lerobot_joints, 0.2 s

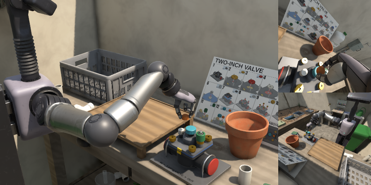R joints 154 81 43 112 75 80 -126, 471 -352 204, 0 1 -100, 90 -44 -1, 10, tips 12 23 104, 13 55 105, 6 38 53, -8 37 47. Torso joints 773. Base. Camera -179 -1133 768, 47 78 -42, 85 -53 -4
{"j1.pos": 153.9, "j2.pos": 81.0, "j3.pos": 43.2, "j4.pos": 112.0, "j5.pos": 74.6, "j6.pos": 80.2, "j7.pos": -125.9, "grip.pos": 13, "thumb_x.pos": 12.3, "thumb_y.pos": 23.3, "thumb_z.pos": 103.9, "index_x.pos": 12.7, "index_y.pos": 55.0, "index_z.pos": 104.8, "middle_x.pos": 5.6, "middle_y.pos": 37.7, "middle_z.pos": 53.1, "ring_x.pos": -8.3, "ring_y.pos": 36.6, "ring_z.pos": 47.0, "t1.pos": 772.7, "forward.pos": 0.0, "left.pos": 0.0, "turn_left.pos": 0.0}

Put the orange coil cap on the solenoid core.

{"j1.pos": 153.8, "j2.pos": 83.7, "j3.pos": 42.9, "j4.pos": 104.4, "j5.pos": 76.4, "j6.pos": 75.5, "j7.pos": -139.8, "grip.pos": 0, "thumb_x.pos": 13.5, "thumb_y.pos": 39.2, "thumb_z.pos": 99.1, "index_x.pos": 14.8, "index_y.pos": 40.4, "index_z.pos": 100.3, "middle_x.pos": 5.6, "middle_y.pos": 37.7, "middle_z.pos": 53.1, "ring_x.pos": -8.3, "ring_y.pos": 36.7, "ring_z.pos": 47.0, "t1.pos": 772.7, "forward.pos": 0.0, "left.pos": 0.0, "turn_left.pos": 0.0}
